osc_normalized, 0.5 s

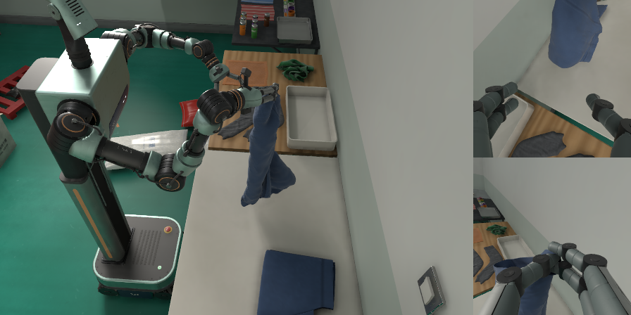R 659 -72 670, 67 70 -25, 74 -59 32, 0, tips 0 1 143, 12 3 147, -12 -3 144. L 520 281 361, 61 -51 -61, -80 -43 -43, 89, tips 0 54 145, 12 -52 147, -12 -53 147. Base. Camera 602 -953 1336, -4 67 -74, 100 7 1

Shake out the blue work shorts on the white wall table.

[0.000, 0.000, 0.000, 0.000, 0.000, 0.000, 1.00, 0.000, 0.000, 0.000, 0.000, 0.000, 0.000, 0.000, 0.000, 0.000, 0.000, 0.000, 0.000, 0.000, 0.000, 0.000, -0.41, 0.000, 0.000, 0.000, 0.000, 0.000, 0.000, 0.000, 0.000, 0.000, 0.000, 0.000, 0.000]
